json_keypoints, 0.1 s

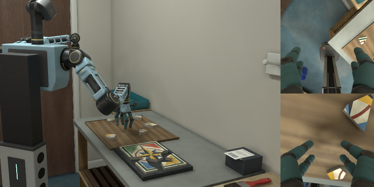R 315 -382 56, -1 0 -100, -54 -84 1, 59, tips 19 -38 131, 19 37 131, -19 38 131, -19 -38 131. L 511 54 326, 0 0 -100, 0 -100 0, 112, tips 19 66 131, 19 -66 131, -19 -66 131, -19 66 131. Base. Camera -1296 -1050 636, 92 32 -22, 34 -94 2
{"right": {"points": [316.0, -381.8, 176.3, 336.5, -349.1, 56.0, 294.2, -415.6, 56.6], "thumb": [18.9, -38.0, 131.4], "index": [18.6, 37.0, 130.5], "middle": [-18.6, 37.9, 131.2], "ring": [-18.6, -38.3, 131.4]}, "left": {"points": [511.1, 53.8, 446.4, 511.1, -11.7, 326.2, 511.0, 120.0, 326.6], "thumb": [18.6, 66.1, 131.0], "index": [18.6, -66.1, 131.0], "middle": [-18.6, -66.1, 131.0], "ring": [-18.6, 66.1, 131.0]}, "base": [0.0, 0.0, 0.000]}

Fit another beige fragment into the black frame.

{"right": {"points": [374.7, -323.5, 176.4, 393.7, -288.2, 56.6, 355.5, -357.2, 56.2], "thumb": [18.9, -37.9, 131.5], "index": [18.6, 37.4, 130.5], "middle": [-18.6, 37.4, 131.2], "ring": [-18.6, -37.9, 131.3]}, "left": {"points": [511.1, 54.4, 446.4, 511.1, -11.4, 326.3, 511.0, 120.3, 326.4]}, "base": [0.0, -0.1, 0.000]}
